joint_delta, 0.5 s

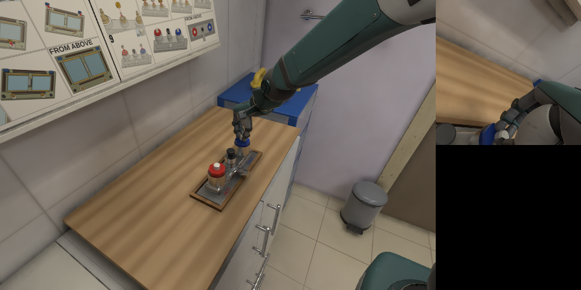R joints 34 16 117 8 0, 507 -289 158, 2 -1 -100, 82 -57 2, 8, tips 15 33 124, 24 55 125, 6 57 125. Torso joints 582. Base. Camera 268 228 553, 43 -67 -61, -85 -52 -2

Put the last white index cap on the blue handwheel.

R500501501498500519t500489500i500514500m500512500 B500500500
